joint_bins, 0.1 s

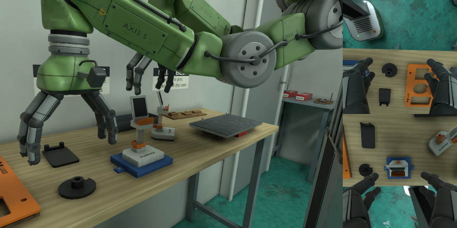R joints -52 1 72 45 110 150 -89, 405 157 233, 15 -3 -99, -25 -97 -1, 92, tips 19 -54 147, 18 54 147, -18 54 147, -18 -54 147. L joints 40 -24 74 63 118 150 -26, 373 440 160, 0 0 -100, 25 97 0, 118, tips 19 67 147, 18 -67 147, -18 -67 147, -18 67 146. Torso joints 831. Base. Camera 53 697 318, 44 -86 -24, -88 -47 7

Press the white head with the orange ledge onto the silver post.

122 112 143 132 121 135 127 247 128 124 128 128 132 128 128 132 128 128 124 128 128 128 128 128 128 128 128 240 128 128 128 128 128 128 128 128 128 128 128 128 128 128 128 128
